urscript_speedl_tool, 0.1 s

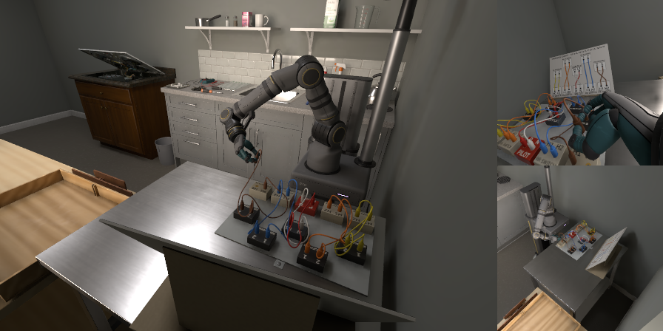R 35 381 714, 75 53 -40, -46 -1 -89, 1, tips 14 29 90, 17 47 92, 5 38 53. Base. Camera 621, 1 49 87, 100 -1 0

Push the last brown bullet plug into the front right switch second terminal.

speedl(in_tool([-0.136, 0.000, 0.077, -0.01, 0.03, 0.02]), a=5)
rq_move(254)
set_thumb([0.001, -0.021, 0.013])
set_index([-0.003, 0.024, 0.014])
set_middle([0.000, 0.000, 0.000])
set_base([0.000, 0.000, 0.00])
